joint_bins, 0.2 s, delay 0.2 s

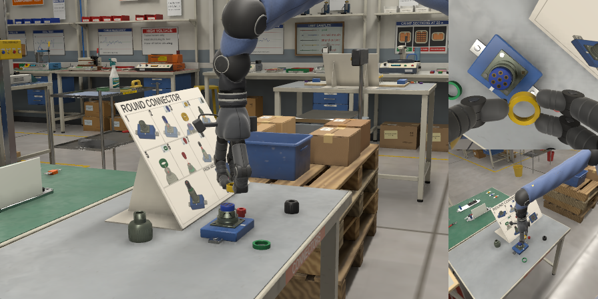R joints 118 18 -118 107 -65 21 -139, 710 -4 933, -1 0 -100, 72 -70 -1, 28, tips 0 -27 159, 15 23 159, -15 24 160. Torso joints 596. Camera 80 1022 1246, 53 -83 -19, -84 -54 -2

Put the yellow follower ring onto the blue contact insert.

126 125 129 127 128 127 130 23 128 128 128 128 128 128 128 128 128 128
